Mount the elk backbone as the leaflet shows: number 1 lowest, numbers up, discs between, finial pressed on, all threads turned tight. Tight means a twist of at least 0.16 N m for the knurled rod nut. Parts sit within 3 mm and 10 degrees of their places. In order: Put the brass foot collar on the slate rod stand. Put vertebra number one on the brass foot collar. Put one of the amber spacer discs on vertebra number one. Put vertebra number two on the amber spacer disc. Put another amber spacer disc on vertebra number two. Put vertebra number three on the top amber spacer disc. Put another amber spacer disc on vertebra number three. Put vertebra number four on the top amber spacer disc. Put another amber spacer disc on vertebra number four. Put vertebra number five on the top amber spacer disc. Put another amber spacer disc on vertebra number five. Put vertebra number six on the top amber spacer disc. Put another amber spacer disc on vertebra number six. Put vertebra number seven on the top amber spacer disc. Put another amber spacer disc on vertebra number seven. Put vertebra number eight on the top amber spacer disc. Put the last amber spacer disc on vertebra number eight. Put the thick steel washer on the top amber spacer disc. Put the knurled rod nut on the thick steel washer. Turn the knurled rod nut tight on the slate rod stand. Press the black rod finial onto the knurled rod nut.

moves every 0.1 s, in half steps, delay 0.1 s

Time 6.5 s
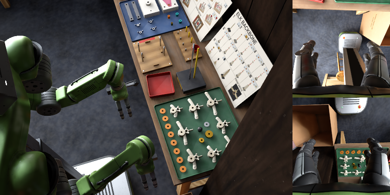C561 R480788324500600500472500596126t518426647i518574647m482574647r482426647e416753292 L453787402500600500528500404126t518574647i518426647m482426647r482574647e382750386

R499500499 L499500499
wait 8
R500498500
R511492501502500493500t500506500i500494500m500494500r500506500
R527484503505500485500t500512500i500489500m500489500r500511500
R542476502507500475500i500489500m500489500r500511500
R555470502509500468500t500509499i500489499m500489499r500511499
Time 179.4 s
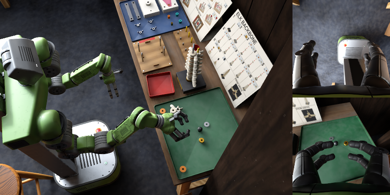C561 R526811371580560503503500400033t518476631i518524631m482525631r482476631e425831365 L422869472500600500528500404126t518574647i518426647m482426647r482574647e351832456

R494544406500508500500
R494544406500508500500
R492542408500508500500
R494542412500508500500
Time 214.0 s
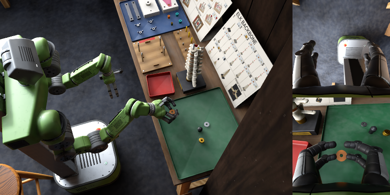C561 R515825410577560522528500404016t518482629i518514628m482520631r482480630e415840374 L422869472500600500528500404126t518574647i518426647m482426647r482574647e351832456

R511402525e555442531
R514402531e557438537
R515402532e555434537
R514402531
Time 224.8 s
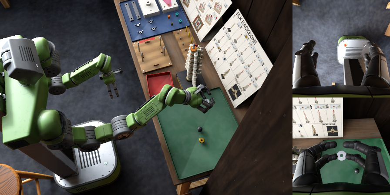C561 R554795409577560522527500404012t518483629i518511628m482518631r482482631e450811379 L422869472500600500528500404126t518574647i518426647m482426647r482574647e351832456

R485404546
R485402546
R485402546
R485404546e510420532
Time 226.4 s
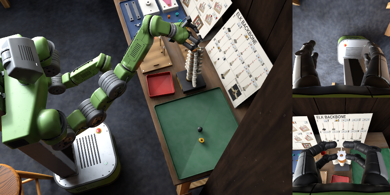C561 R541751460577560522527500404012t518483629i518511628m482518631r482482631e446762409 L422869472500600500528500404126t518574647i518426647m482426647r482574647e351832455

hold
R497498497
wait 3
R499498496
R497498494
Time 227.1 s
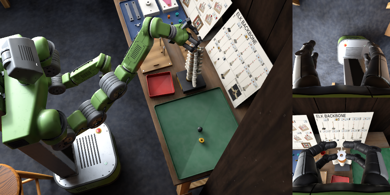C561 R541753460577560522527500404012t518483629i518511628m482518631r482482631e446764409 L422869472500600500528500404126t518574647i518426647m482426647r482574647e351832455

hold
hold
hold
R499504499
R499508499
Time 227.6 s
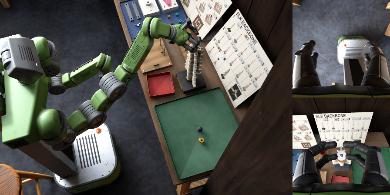C561 R541753459577560522527500404012t518483629i518511628m482518631r482482631e446765409 L422869472500600500528500404126t518574647i518426647m482426647r482574647e351832455

R497508497
R497506497
hold
R499500499
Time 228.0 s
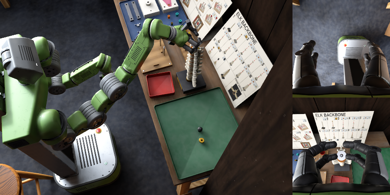C561 R541755459577560522527500404012t518483629i518511628m482518631r482482631e446767409 L422869472500600500528500404126t518574647i518426647m482426647r482574647e351832455

hold
R497500497
hold
hold
R499514499
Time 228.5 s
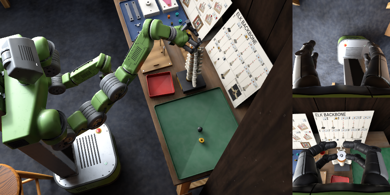C561 R541755459577560522527500404012t518483629i518511628m482518631r482482631e446767409 L422869472500600500528500404126t518574647i518426647m482426647r482574647e351832455

R499528499e505534503
R499530499
R497524497
R497514497t500498500i500503501m500497498r500503498
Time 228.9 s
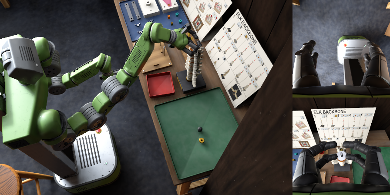C561 R541760459577560522527500404012t518483629i518511628m482518631r482482631e446772410 L422869472500600500528500404126t518574647i518426647m482426647r482574647e351832455

Rt500494501i500509502m500503500r500497499
Rt500492501i500513502m500507500r500493499
Rt500493501i500512501m500508500r500492500
hold
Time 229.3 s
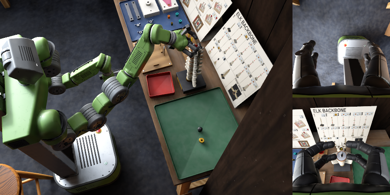C561 R541762459577560522527500404027t518477630i518520630m482522630r482479630e446774410 L422869472500600500528500404126t518574647i518426647m482426647r482574647e351832455

Rm500502500
hold
hold
R476494492
R458492484t500501500i500499500m500499500r500501500
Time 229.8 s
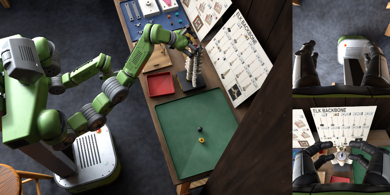C561 R540762459577560522527500404035t518474630i518526630m482525630r482475630e446775410 L422869472500600500528500404126t518574647i518426647m482426647r482574647e351832456

R452498468
R458510447
R483530427
R506546414
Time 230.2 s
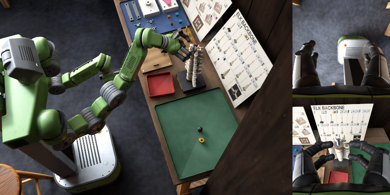C561 R532762453577559522528500404034t518475630i518525630m482525630r482475630e443782407 L422869472500600500528500404126t518574647i518426647m482426647r482574647e351832456

R515554409
R516554407
R518552409
R516552410
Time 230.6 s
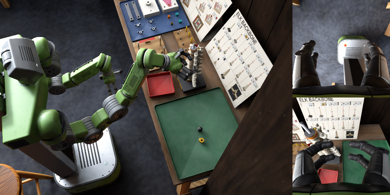C561 R534774431577560522528500404033t518475630i518525630m482525630r482475630e444798393 L422869472500600500528500404126t518574647i518426647m482426647r482574647e351832456

R516556413
R517560417e504554451 Le501498501
R517564420499498501500
R520568423499496501500
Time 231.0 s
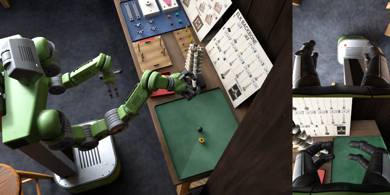C561 R538785415577560522528500404033t518475630i518525630m482525630r482475630e444807384 L422869472500600500528500404126t518574647i518426647m482426647r482574647e351832456

R520568426500496500500
R520570429500496500500
R520572429500496500500
R520572429500496500500
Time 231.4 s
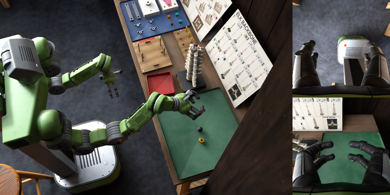C561 R542801399576560524531500405033t518475630i518525630m482525630r482475630e442818373 L422869472500600500528500404126t518574647i518426647m482426647r482574647e351832455

R520572429500496500500
R521570430500496500500
R519568434500496500500
R516562440500496500500
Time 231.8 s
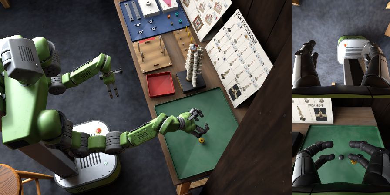C561 R547817383575560527534500406033t518475630i518525630m482525630r482475630e440827364 L422869472500600500528500404126t518574647i518426647m482426647r482574647e351832455

R512546454
R507528469
R501512486
R499502496
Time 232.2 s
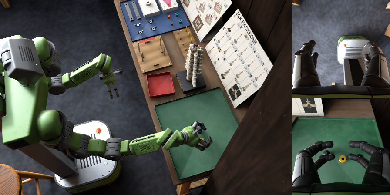C561 R550828373574560529536500407033t518475630i518525630m482525630r482475630e439831359 L422869472500600500528500404126t518574647i518426647m482426647r482574647e351832455

hold
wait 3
R497498503
R497498505
hold
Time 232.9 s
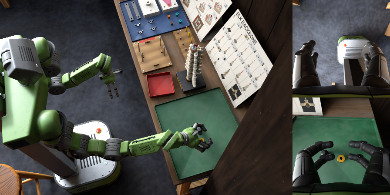C561 R551828372575560528536500407033t518475630i518525630m482525630r482475630e439831359 L422869472500600500528500404126t518574647i518426647m482426647r482574647e351832456

hold
hold
R499516499
R499534499
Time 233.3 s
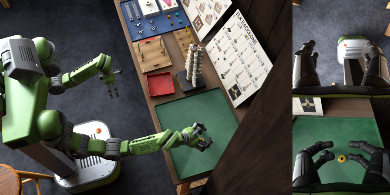C561 R550828373575560528536500407033t518475630i518525630m482525630r482475630e438831359 L422869472500600500528500404126t518574647i518426647m482426647r482574647e351832456

R499540499
R499532499t500502500i500498500m500498500r500503500
R500518500t500504500i500496500m500495500r500505500
R499508501t500504500
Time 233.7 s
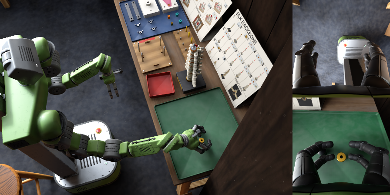C561 R551836373574560528536500407033t518476630i518524630m482524630r482476630e436835359 L422869472500600500528500404126t518574647i518426647m482426647r482574647e351832456

Rt500504500i500496500m500495500r500505500
R497500500i500496500m500495500r500505500
Rt500502500i500496500m500499500r500500501
Rt500503500i500496501m500501500r500499500
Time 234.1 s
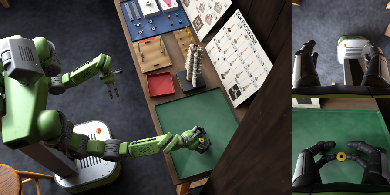C561 R551837373575560528536500407023t518480631i518519630m482519631r482481631e436835359 L422869472500600500528500404126t518574647i518426647m482426647r482574647e351832456

Rt500501500i500500501m500499499r500501499
Rt500500499i500498499m500495498r500505498
Rt500501498i500496497m500492497r500509496
R497494500i500495497r500508497
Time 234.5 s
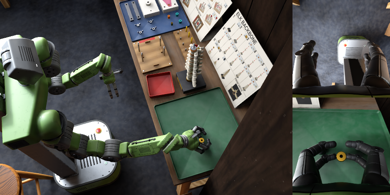C561 R551837373575560528536500407019t518482630i518517630m482519630r482481631e436835359 L422869472500600500528500404126t518574647i518426647m482426647r482574647e351832456

R497478500
R499458501
R497434508e523474501
R496416520e528464507
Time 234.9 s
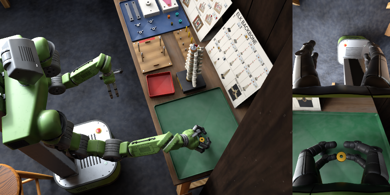C561 R551833372575560528536500407014t518483629i518513628m482518630r482481630e437833359 L422869472500600500528500404126t518574647i518426647m482426647r482574647e351832456

R495410537e529458517
R493410555500502500500
R491412565
R491412565500502500500
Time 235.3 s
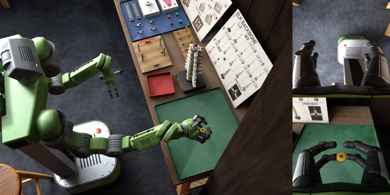C561 R550815380575560528535500406013t518483629i518513628m482518630r482481630e443825362 L422869472500600500528500404126t518574647i518426647m482426647r482574647e351832456

R491412565500504500500
R491414565
R491414565500502500500
R489414563500502500500
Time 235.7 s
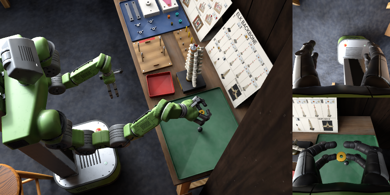C561 R548794396575560526533500406013t518483629i518513628m482518630r482481630e448809373 L422869472500600500528500404126t518574647i518426647m482426647r482574647e351832455

R489414563500502500500
R491414565501504499500
R491412565
R489412563500502500500e514428546
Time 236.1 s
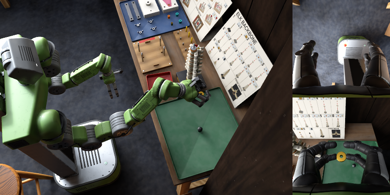C561 R547775410576560524530500405013t518483629i518513628m482518630r482481630e451793382 L422869472500600500528500404126t518574647i518426647m482426647r482574647e351832455

R489414563500504500500
R491414565
R489420569500502497500
R489428574500502497500
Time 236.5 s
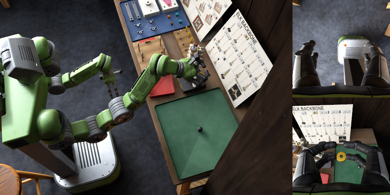C561 R546759423576561523529500404013t518483629i518513628m482518630r482481630e452780390 L422869472500600500528500404126t518574647i518426647m482426647r482574647e351832455

R488446586
R486464596
R487484600
R488498597
